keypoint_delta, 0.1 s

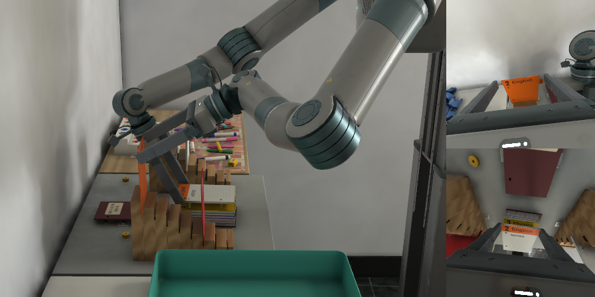R -103 681 1561, 47 88 -2, 4 0 100, 104. L -166 497 1376, -87 50 0, 0 0 100, 128. Base. Camera 760, 0 34 94, 100 -1 0

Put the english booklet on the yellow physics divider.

R503500500499501507499501491 B500500500
